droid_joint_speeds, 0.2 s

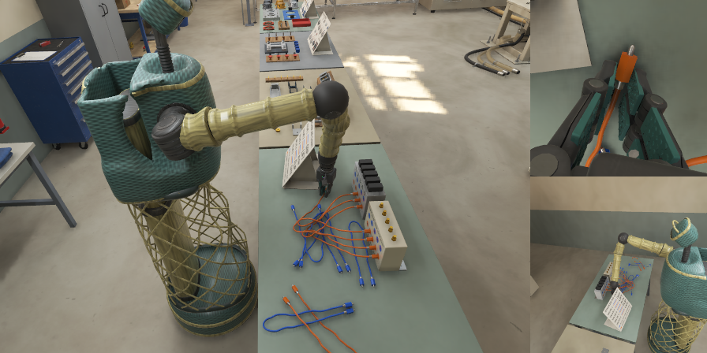R joints 108 10 30 104 -83 -29 28, 665 -31 19, 4 5 -100, 81 -59 0, 15. Torso joints 831. Base. Camera 307 -1196 1141, 4 76 -65, 99 -10 -5

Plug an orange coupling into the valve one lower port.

[-0.01, 0.00, -0.01, -0.01, 0.00, 0.01, 0.00, 1.00, 0.000, 0.000, 0.000, 0.00]
